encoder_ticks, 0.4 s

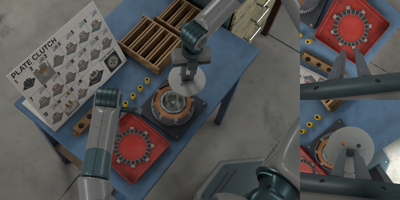R joints 118 21 -111 111 -68 72 -54, 518 -47 936, 0 -1 -100, -70 -71 1, 20. L joints 95 49 -88 106 -85 95 -80, 587 276 907, 0 0 -100, -67 74 0, 24. Torso joints 591. Camera 191 574 2140, 28 -34 -90, -77 -63 0
3393,2283,782,3311,1273,2870,1436,20,3133,2603,1051,3254,1082,3130,1134,24,591

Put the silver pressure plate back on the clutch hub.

3354,2176,789,3245,1258,2843,1481,0,3132,2603,1050,3255,1081,3130,1136,24,591
